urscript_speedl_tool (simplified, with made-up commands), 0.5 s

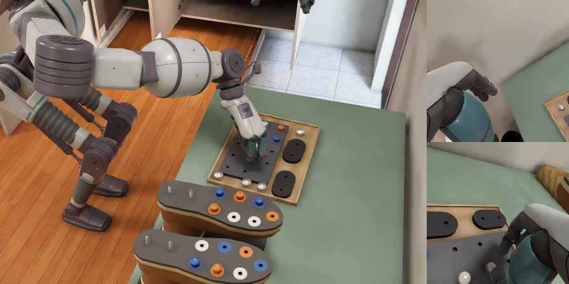R 99 1004 1019, 1 100 0, 43 0 -90, 10, tips 24 37 134, 26 79 135, 9 54 92. L 187 706 1304, 0 100 0, -97 0 26, 119, tips 22 14 152, 30 -130 154, 6 -130 154. Base. Camera 1052, 0 69 73, 100 0 0

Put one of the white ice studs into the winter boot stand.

right: speedl(in_tool([-0.001, 0.000, 0.053, 0.00, 0.00, 0.00]), a=5)
right: rq_move(249)
right: set_thumb([0.000, 0.008, -0.001])
right: set_index([0.001, -0.011, 0.000])
right: set_middle([0.000, 0.000, 0.000])
left: speedl(in_tool([0.000, 0.000, 0.000, 0.00, 0.00, 0.00]), a=5)
left: rq_move(0)
left: set_thumb([0.000, 0.000, 0.000])
left: set_index([0.000, 0.000, 0.000])
left: set_middle([0.000, 0.000, 0.000])
set_base([0.000, 0.000, 0.000])
